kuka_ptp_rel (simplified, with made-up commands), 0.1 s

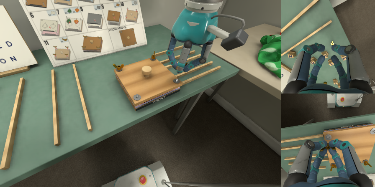R joints 54 56 -65 125 -110 89 -146, 343 -212 895, 0 0 -100, 72 70 0, 9, tips 0 -12 123, 11 0 123, 0 11 123, -12 0 122. L joints 75 90 -95 138 -101 65 -94, 295 342 930, 0 0 -100, -94 -35 0, 26, tips 0 20 123, 19 0 123, 0 -19 123, -19 0 123. Torso joints 488. Base. Head -20 50. Camera 149 -26 1077, 60 -22 -77, -34 -94 0

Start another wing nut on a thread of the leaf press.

R: PTP_REL {A1 -0.18, A2 -0.12, A3 -0.21, A4 -0.18, A5 -0.32, A6 -0.19, A7 -0.06}
R: GRIP(0.0)
L: GRIP(26.0)
